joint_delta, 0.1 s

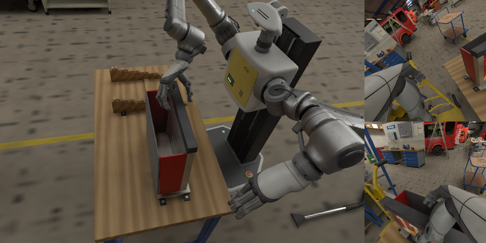R joints 135 41 -102 101 -77 37 -77, 504 170 357, -11 58 -81, 99 5 -10, 74, tips 11 6 134, 26 96 135, 7 96 135, -11 44 71. L joints 64 124 -42 109 114 -70 13, 454 579 403, 0 0 -100, -100 0 0, 104, tips 9 10 133, 25 -112 135, 6 -113 135, -11 -113 131. Torso joints 567. Base. Camera 763 726 970, -30 -58 -76, -93 36 9

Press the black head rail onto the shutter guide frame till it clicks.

R514534518511534528470500t500500500i500500500m500500500r500500499 L500500501500500499501500 B500500500
